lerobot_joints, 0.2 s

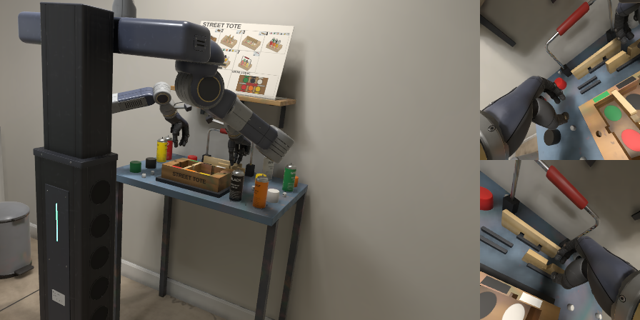R joints 31 60 -81 87 30 -74 54, 577 -102 83, 0 0 -100, 100 1 0, 25, tips 15 27 125, 24 67 125, 6 67 125, -10 40 66, -21 39 60. L joints 41 57 -80 107 29 -86 54, 509 127 125, 0 0 -100, -100 0 0, 26, tips 15 -26 124, 24 -67 125, 7 -67 126, -10 -41 66, -21 -40 60. Torso joints 599. Base. Camera -727 -706 460, 88 39 -25, 43 -90 11
{"right_j1.pos": 31.4, "right_j2.pos": 59.8, "right_j3.pos": -80.8, "right_j4.pos": 87.5, "right_j5.pos": 29.6, "right_j6.pos": -73.7, "right_j7.pos": 54.0, "right_grip.pos": 27, "right_thumb_x.pos": 15.1, "right_thumb_y.pos": 26.7, "right_thumb_z.pos": 124.6, "right_index_x.pos": 23.5, "right_index_y.pos": 67.3, "right_index_z.pos": 125.4, "right_middle_x.pos": 6.0, "right_middle_y.pos": 67.0, "right_middle_z.pos": 125.0, "right_ring_x.pos": -9.8, "right_ring_y.pos": 40.2, "right_ring_z.pos": 66.0, "right_little_x.pos": -21.5, "right_little_y.pos": 38.9, "right_little_z.pos": 59.7, "left_j1.pos": 41.4, "left_j2.pos": 57.1, "left_j3.pos": -79.7, "left_j4.pos": 106.6, "left_j5.pos": 29.4, "left_j6.pos": -85.8, "left_j7.pos": 53.9, "left_grip.pos": 27, "left_thumb_x.pos": 14.7, "left_thumb_y.pos": -26.1, "left_thumb_z.pos": 124.3, "left_index_x.pos": 23.6, "left_index_y.pos": -67.3, "left_index_z.pos": 125.3, "left_middle_x.pos": 6.6, "left_middle_y.pos": -67.3, "left_middle_z.pos": 125.6, "left_ring_x.pos": -9.7, "left_ring_y.pos": -40.5, "left_ring_z.pos": 65.9, "left_little_x.pos": -20.9, "left_little_y.pos": -39.5, "left_little_z.pos": 59.5, "t1.pos": 599.3, "forward.pos": 0.0, "left.pos": 0.0, "turn_left.pos": 0.0}

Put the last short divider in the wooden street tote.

{"right_j1.pos": 32.3, "right_j2.pos": 58.4, "right_j3.pos": -81.5, "right_j4.pos": 86.3, "right_j5.pos": 28.7, "right_j6.pos": -71.7, "right_j7.pos": 53.3, "right_grip.pos": 21, "right_thumb_x.pos": 15.1, "right_thumb_y.pos": 31.7, "right_thumb_z.pos": 124.6, "right_index_x.pos": 23.5, "right_index_y.pos": 63.3, "right_index_z.pos": 125.4, "right_middle_x.pos": 6.0, "right_middle_y.pos": 63.0, "right_middle_z.pos": 125.0, "right_ring_x.pos": -9.8, "right_ring_y.pos": 40.5, "right_ring_z.pos": 66.6, "right_little_x.pos": -21.2, "right_little_y.pos": 38.8, "right_little_z.pos": 60.3, "left_j1.pos": 42.5, "left_j2.pos": 58.1, "left_j3.pos": -78.3, "left_j4.pos": 107.3, "left_j5.pos": 31.3, "left_j6.pos": -86.6, "left_j7.pos": 52.4, "left_grip.pos": 28, "left_thumb_x.pos": 14.6, "left_thumb_y.pos": -26.1, "left_thumb_z.pos": 124.3, "left_index_x.pos": 23.6, "left_index_y.pos": -67.9, "left_index_z.pos": 125.3, "left_middle_x.pos": 6.7, "left_middle_y.pos": -68.1, "left_middle_z.pos": 125.7, "left_ring_x.pos": -9.7, "left_ring_y.pos": -40.3, "left_ring_z.pos": 65.3, "left_little_x.pos": -21.2, "left_little_y.pos": -39.4, "left_little_z.pos": 59.1, "t1.pos": 599.2, "forward.pos": 0.1, "left.pos": 0.0, "turn_left.pos": 0.0}
